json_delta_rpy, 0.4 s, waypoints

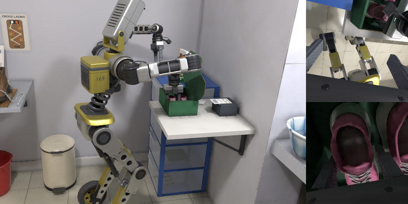R 400 -79 32, 2 0 -100, 96 -29 2, 59. L 396 110 249, -10 -36 -93, -25 -89 38, 110. Base. Camera -587 -1498 722, 48 80 -37, 87 -49 5

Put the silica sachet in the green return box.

{"right": {"position": {"x": -1.3, "y": -2.2, "z": 40.2}, "rotation": {"roll": 0.0, "pitch": 0.0, "yaw": 0.7}}, "left": {"position": {"x": 8.8, "y": -4.6, "z": 2.8}, "rotation": {"roll": 1.5, "pitch": 1.3, "yaw": 6.6}, "grip": 0.87}}
